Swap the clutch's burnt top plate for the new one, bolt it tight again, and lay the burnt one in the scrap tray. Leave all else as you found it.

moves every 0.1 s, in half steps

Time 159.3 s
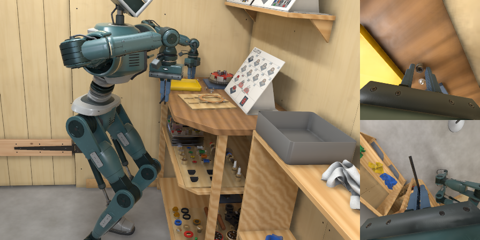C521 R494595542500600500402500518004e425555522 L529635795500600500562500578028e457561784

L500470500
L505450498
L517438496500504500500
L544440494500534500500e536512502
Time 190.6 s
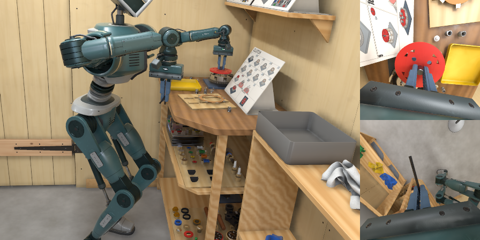C521 R494595542500600500402500518004e425555522 L570608753500600501400500503015e500572774

L470514375497520501500
L470512375499518502500
L468514374500518500500
L468514374500520500500
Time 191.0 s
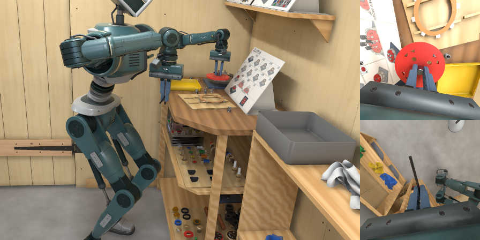C521 R494595542500600500402500518004e425555522 L563611727500600501401500517015e505575770

L469514377497520501500
L469512377497520501500
L469512377500518500500e556514443
L469512377500518500500e557512437
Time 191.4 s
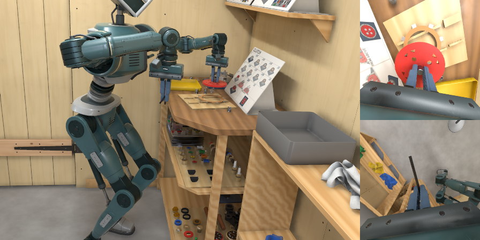C521 R494595542500600500402500518004e425555522 L556614700500600500405500531015e516579760

L469512377500518500500e558500429
L470514379500520500500e554500423
L471512377500520500500e552492416
L469514377498518499500e548488412
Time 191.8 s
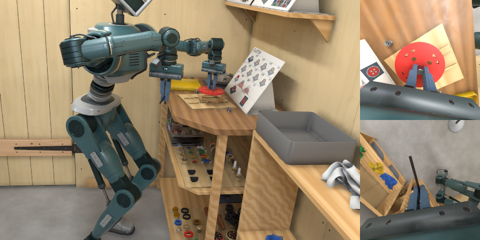C521 R494595542500600500402500518004e424554522 L549617671500600501411500546015e528578743

L468512378498518499500
L468512378500520500500
L470514379500518500500
L473522389498516499500
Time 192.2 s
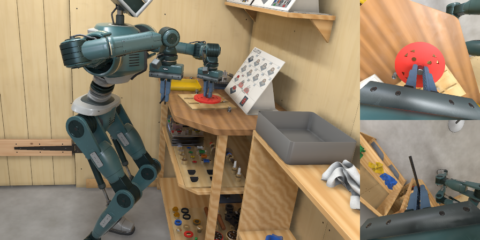C521 R494595542500600500402500518004e425555522 L542621645500600501418500557015e536579721

L476534408498516499500
L486548444
L495556476
L500548496
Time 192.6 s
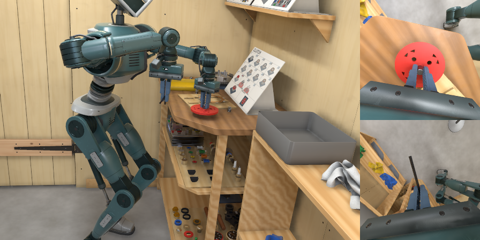C521 R494595542500600500402500518004e425555522 L540631634500600500421500562015e536583709

L500536500
L502526501
L502520501
hold
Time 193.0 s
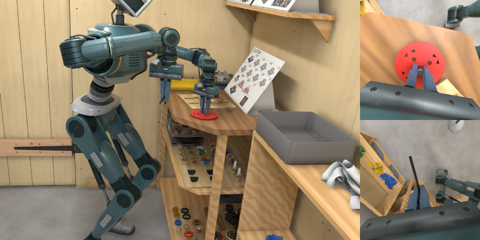C521 R494595542500600500402500518004e425555522 L540636634500600500421500562015e536586709

L499504502
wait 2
L499502502500500500514
L499500502
L499498502
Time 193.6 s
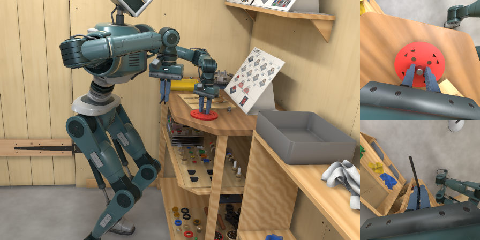C521 R494595542500600500402500518004e425555522 L540636634500600500421500562029e536586709

L500494500
L500482500
L501470503
L505460515502502501500
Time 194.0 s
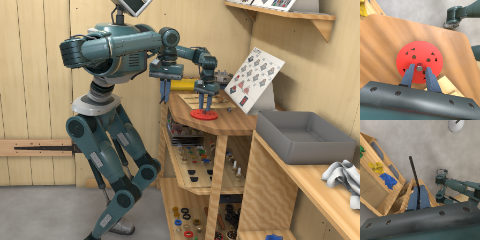C521 R494595542500600500402500518004e425555522 L540631635500600500422500562029e536585709

L510456534503504503500
L518466566505508504500
L525478595505510504500
L530486614507512505500
